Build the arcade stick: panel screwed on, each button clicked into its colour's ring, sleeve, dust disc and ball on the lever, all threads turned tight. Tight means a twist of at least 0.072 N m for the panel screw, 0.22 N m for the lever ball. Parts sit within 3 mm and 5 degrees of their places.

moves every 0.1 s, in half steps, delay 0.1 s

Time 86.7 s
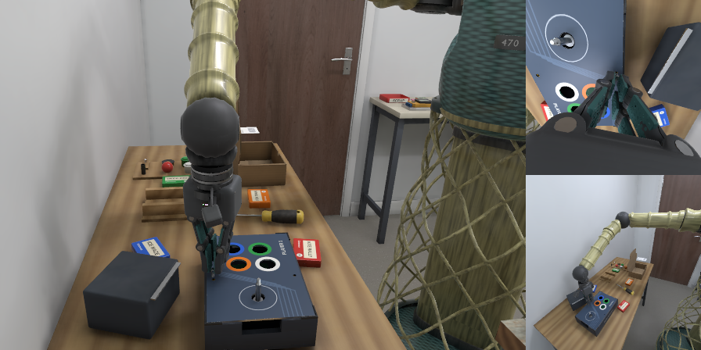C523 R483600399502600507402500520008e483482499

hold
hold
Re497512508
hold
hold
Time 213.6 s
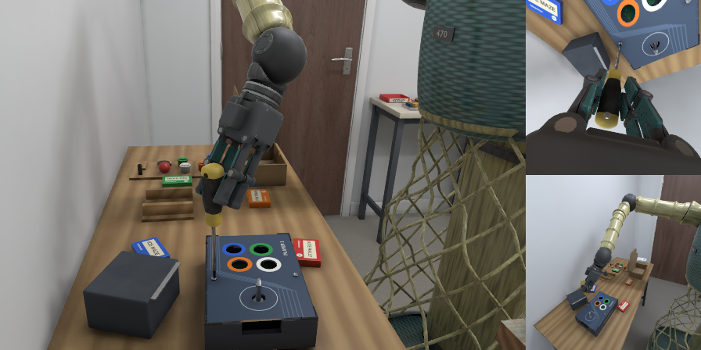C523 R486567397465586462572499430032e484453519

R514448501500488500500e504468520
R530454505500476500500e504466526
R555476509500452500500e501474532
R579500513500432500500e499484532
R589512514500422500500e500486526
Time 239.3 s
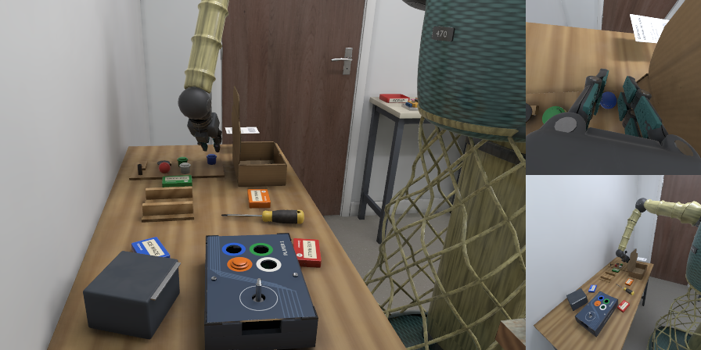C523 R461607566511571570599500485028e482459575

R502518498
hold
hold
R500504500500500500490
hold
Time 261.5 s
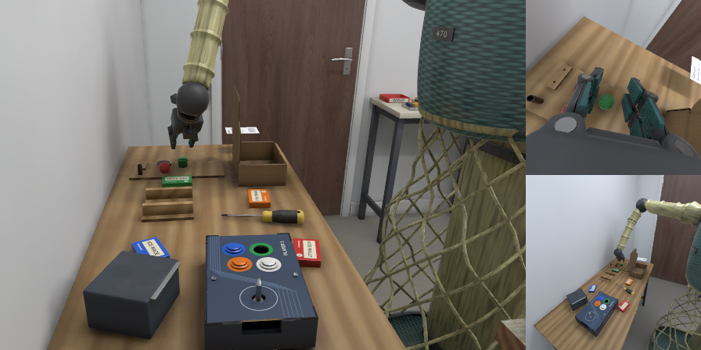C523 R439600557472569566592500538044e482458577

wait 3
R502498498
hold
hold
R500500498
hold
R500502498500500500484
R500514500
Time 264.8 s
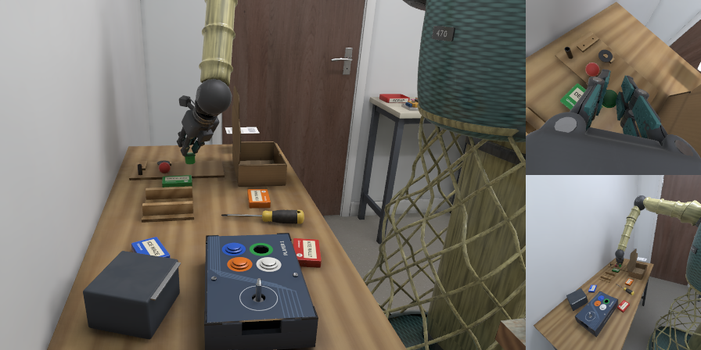C523 R450596532458575552576498565022e482452567

R542468405493468493500e505466470
R542470405493468493500e505468466
R545472401495466494500e503474460
R545476401494466496500e502480454
R542482403496466498500e500486448
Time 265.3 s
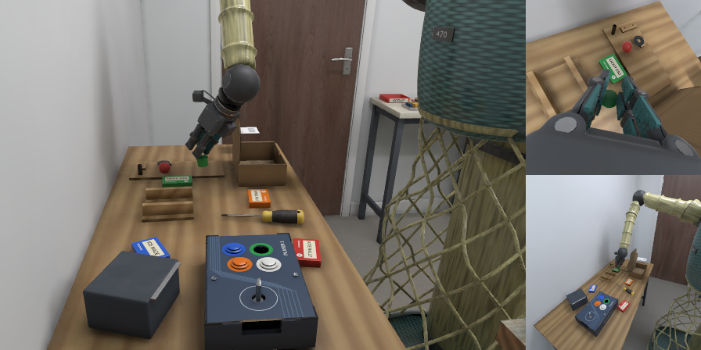C523 R462588506449580533552498585022e483444557

R543486401498466500500e501490438
R545492399498466504500e500498432
R543494399497466506500e500502430
R545498401497466506500e502504424
R545500401499466506500e505506420
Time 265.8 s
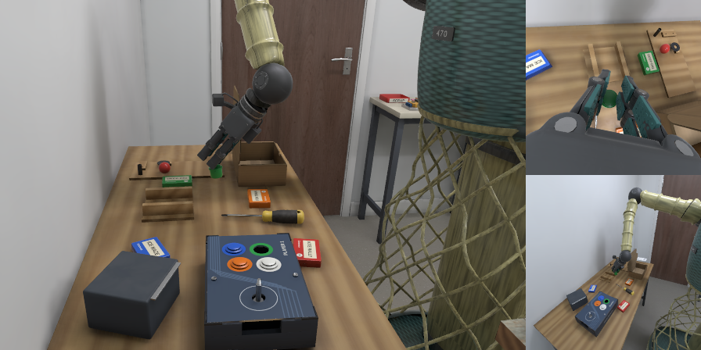C523 R474586479439578514523501597022e484444538

R545500399499466506500e509508418
R545500399499466506500e511508423
R545500401499466506500e512508425
R545498401499466506500e514508427
R545500399497466506500e518508425
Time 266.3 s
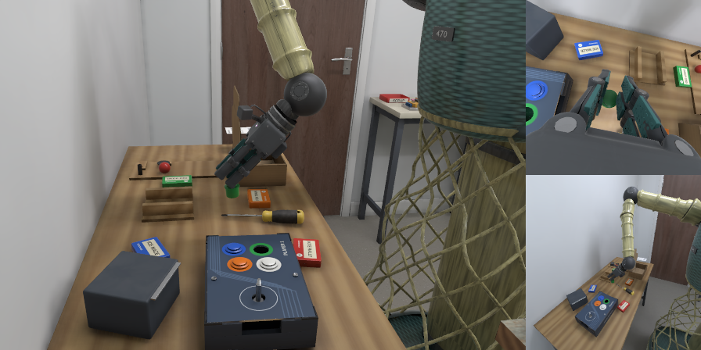C523 R487586452434575494492501600022e487446516

R545500399497466506500e520508427
R547500400499466506500e522508430
R546500404499466506500e524508434
R542504409499468506500e523512438
R535510421497474506500e519518445
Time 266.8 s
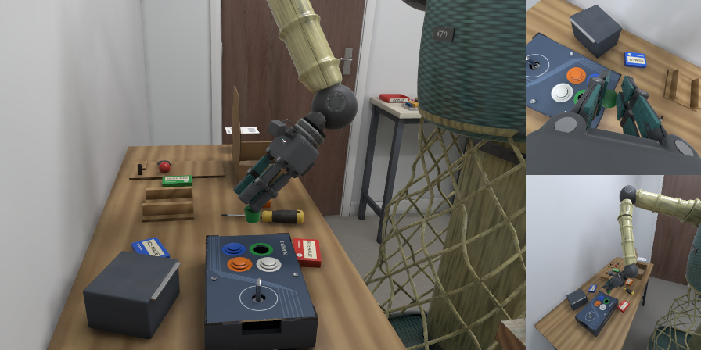C523 R499586426435571473462500592022e493448497

R525526448498482504500e509528461
R512536475500490502500e500534478
R503526494e499524490
R500508500
hold
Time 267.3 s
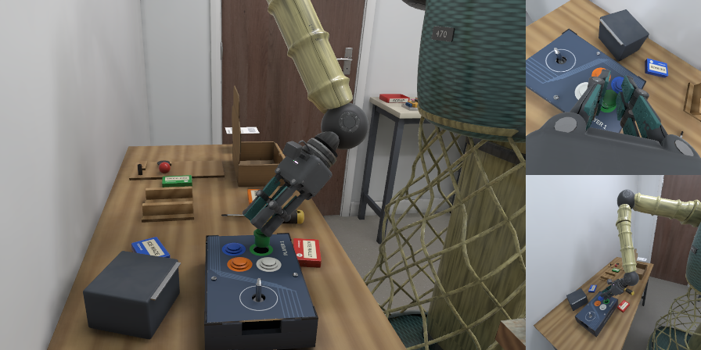C523 R502592419436569467454500589022e495454490

hold
hold
hold
hold
hold
R500500502
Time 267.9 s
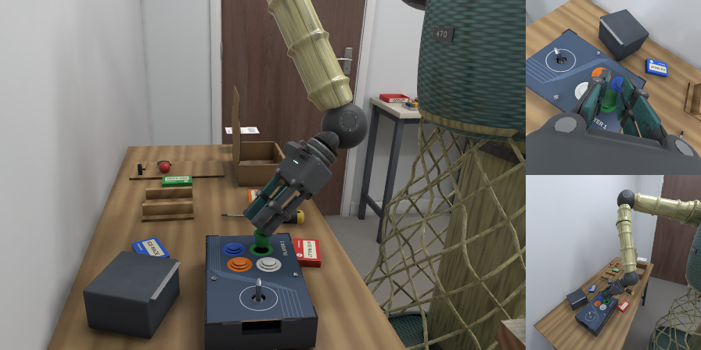C523 R502592419436569467454500589022e495454490

hold
hold
hold
R500512500
R500524500
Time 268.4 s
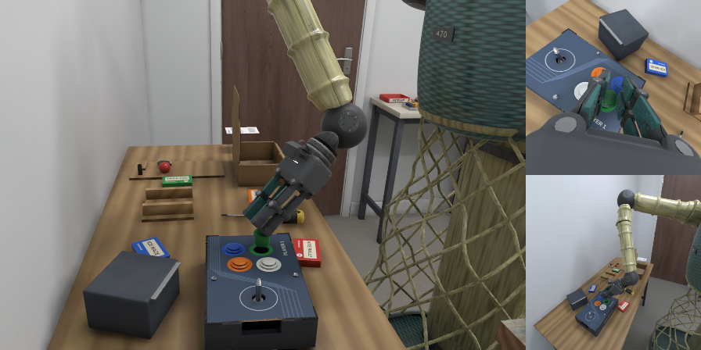C523 R502593419436569467454500589022e495454490

R498530500
R498530500
R500530500e494530497
R500530500
R498532498
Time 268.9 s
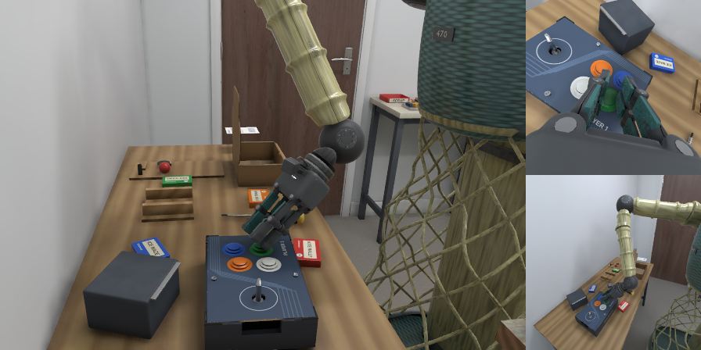C523 R502601419436569467454500589022e494461489

R496534498
R494538497
R494536497
R496526498
R496516498
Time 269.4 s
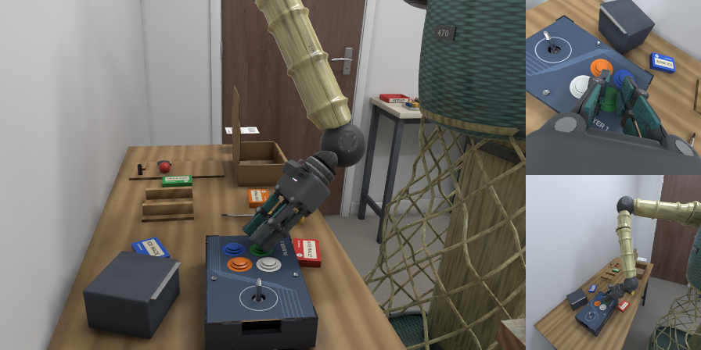C523 R502601419435568467454500589022e494462488

R498504498e495502508
R500496500e495496510
R500494500
hold
hold
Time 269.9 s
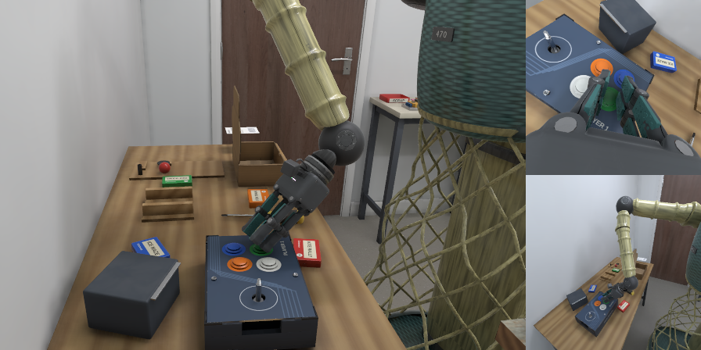C523 R502601419436570467454500589022e494461489

R500498498500500500510
R498496500498500500514
R491480511498502500500
R482466527500506500500
R462472551500514502500e486472541
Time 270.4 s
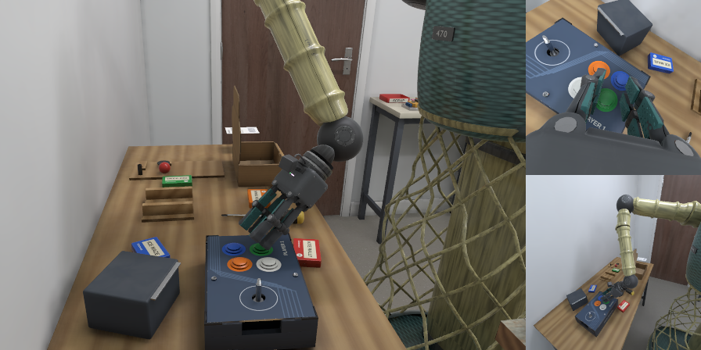C523 R500597421435569468456500590036e493457492

R448492574500520502500e477490554
R437502585500522500500e477496558
R435504585500522500500e477494562
R437502583502522500500e479496560
R439502585502522500500e481496561
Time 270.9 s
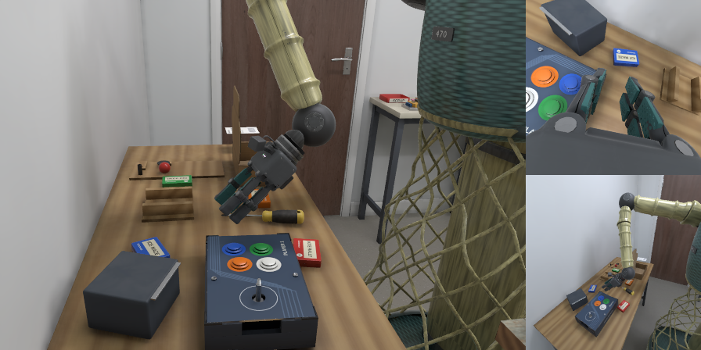C523 R483596443430569481474500597036e487455508

R439502583500522502500e483496559
R437504583500522502500e485498559
R437502583500522500500e487496561
R439500583500522500500e489496561
R439500583502522502500e489496561
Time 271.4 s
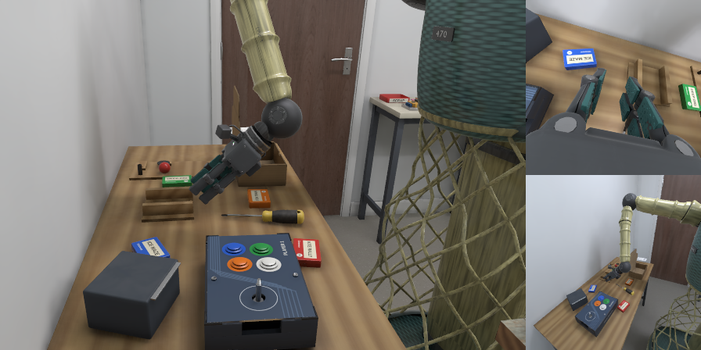C523 R466597465428569496494500600036e483454525

R437502583502522502500
R437502585500522500500
R439502583500522500500e495498558
R437500583500522502500e495500558
R439502583500522502500e495504554
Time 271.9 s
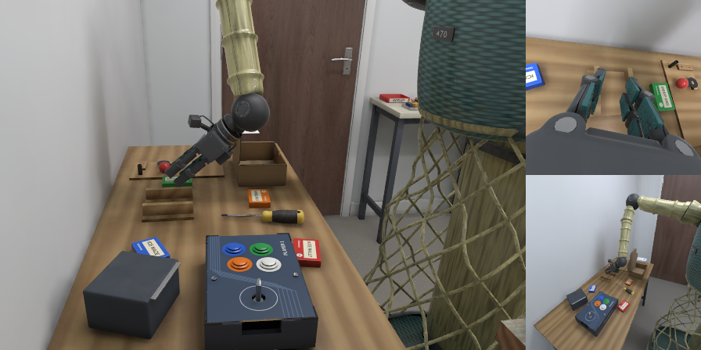C523 R449597488428568510514500599036e481453540

R439500583502522500500e498502552
R439502583502522500500e500502548
R437500583500522502500e500504544
R439500583500522502500e500504544
R439500583500522500500e500506542
